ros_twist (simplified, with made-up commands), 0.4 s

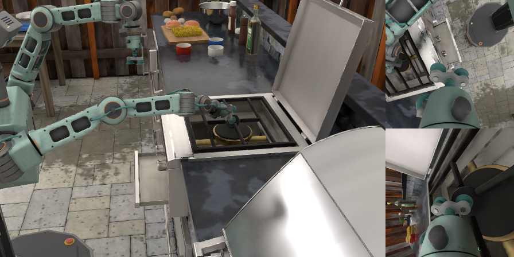R 894 -81 957, 84 29 -45, -16 -67 -73, 0. L 532 32 1164, -1 -20 -98, -71 69 -13, 40. Camera 310 -1402 1682, 26 84 -48, 96 -30 0

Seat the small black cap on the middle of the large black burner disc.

right_twist: {linear: {x: -0.002, y: -0.001, z: -0.026}, angular: {x: 0.00, y: 0.00, z: 0.00}}
right_gripper: {position: 0.000}
left_twist: {linear: {x: 0.000, y: 0.000, z: 0.000}, angular: {x: 0.00, y: 0.00, z: 0.00}}
left_gripper: {position: 0.040}
